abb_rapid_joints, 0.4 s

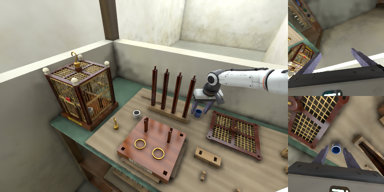R joints 91 61 -120 61 100 -54 24, 533 -566 46, 19 -9 -98, 42 91 0, 62. L joints 143 82 -90 130 101 -114 65, 340 383 430, 47 18 -87, -35 94 0, 128. Torso joints 407. Base. Head -25 37. Camera 149 -36 590, 72 -34 -60, -42 -91 0
T_ROB_R: MoveAbsJ [90.6,61.5,-119.9,61.1,100.2,-53.7,23.8], vmax, fine, tool0;
T_ROB_R: g_MoveTo 62.4;
T_ROB_L: MoveAbsJ [142.7,82.1,-89.8,129.6,101.3,-113.8,65.5], vmax, fine, tool0;
T_ROB_L: g_MoveTo 128.0;
Set_torso [406.5];
Set_base [0.0,0.0,0.0];
Set_head [-24.9,37.0];

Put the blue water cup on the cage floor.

T_ROB_R: MoveAbsJ [89.5,61.2,-119.6,60.7,100.3,-52.9,23.6], vmax, fine, tool0;
